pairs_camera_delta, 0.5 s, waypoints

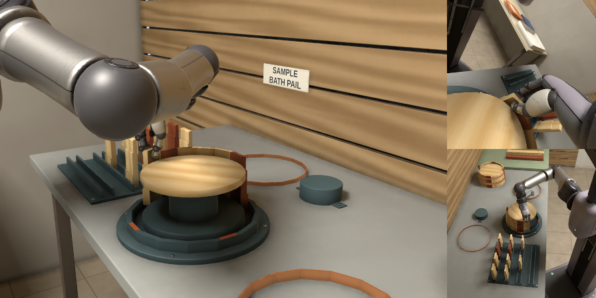R -139 5 880, -6 94 32, -82 -23 52, 4, tips 12 30 104, 20 46 106, 5 46 106, -9 36 47. Base. Camera 380, 0 -96 -29

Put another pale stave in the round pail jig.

position x=+0 y=+6 z=+2 rotation rx=+0.0 ry=+0.0 rz=-0.1 grip=+5 thumb thumb_x=+0 thumb_y=-3 thumb_z=+0 index index_x=+0 index_y=+3 index_z=+0 middle middle_x=+0 middle_y=+3 middle_z=+0 ring ring_x=+0 ring_y=+0 ring_z=+0 | base forward=+0 left=+0 turn_left=+0.0
